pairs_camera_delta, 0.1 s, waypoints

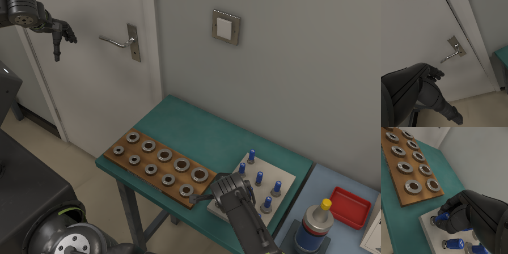R 80 189 919, 0 69 72, 8 -72 69, 7, tips 13 28 104, 20 48 105, 5 48 105, -9 34 53, -18 32 48. L -371 -232 1028, 0 70 72, -25 69 -68, 81, tips 13 10 103, 18 -89 104, 3 -90 105, -11 -90 102, -24 -88 86. Base. Camera 846, 0 -69 -72

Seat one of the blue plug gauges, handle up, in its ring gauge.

R: position x=+0 y=-4 z=-4 rotation rx=+0.0 ry=+0.0 rz=-0.5 grip=-7 thumb thumb_x=+2 thumb_y=+13 thumb_z=-4 index index_x=-2 index_y=-9 index_z=-3 middle middle_x=+0 middle_y=-8 middle_z=-3 ring ring_x=+0 ring_y=+0 ring_z=-2 little little_x=+0 little_y=+0 little_z=+0 | L: position x=+0 y=+0 z=+0 rotation rx=+0.5 ry=+0.3 rz=+0.3 | base forward=+0 left=+0 turn_left=+0.0
